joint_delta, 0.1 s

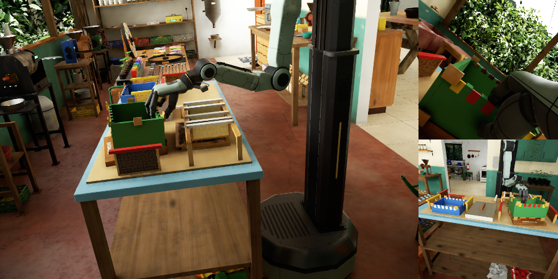R joints -20 2 110 -12 -50 11, 646 187 975, 44 6 -89, 88 17 45, 12, tips 19 38 149, 30 69 150, 8 69 151, -13 48 79. Torso joints 722. Base. Camera 537 1425 1403, -6 -91 -40, -99 10 -8

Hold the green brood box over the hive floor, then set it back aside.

R502501497505502498496t500504499i500499500m500499499r500500502 B500500500
